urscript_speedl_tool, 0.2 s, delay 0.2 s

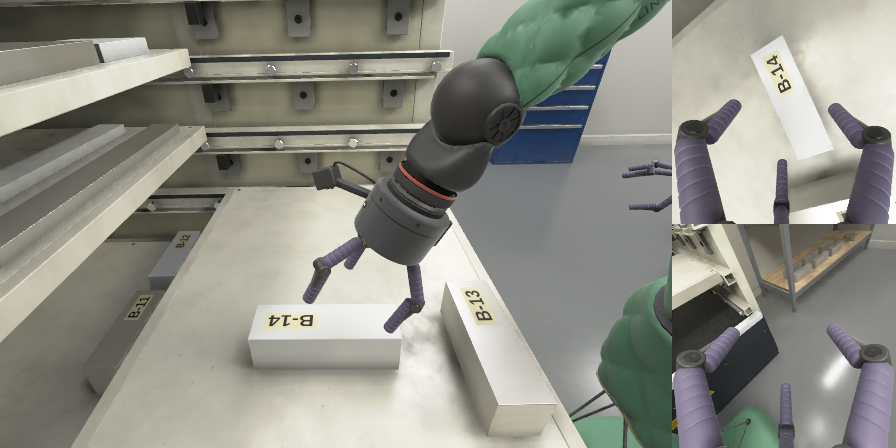R 692 369 770, -69 40 61, 51 -33 80, 102. L 9 290 309, -46 89 0, 1 1 100, 102. Camera 402, -1 52 86, 100 2 0

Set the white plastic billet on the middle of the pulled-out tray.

speedl(in_tool([0.000, 0.000, 0.000, 0.00, 0.00, 0.00]), a=5) # right
rq_move(0) # right
speedl(in_tool([0.020, 0.000, -0.068, 0.00, 0.00, 0.00]), a=5) # left
rq_move(1) # left
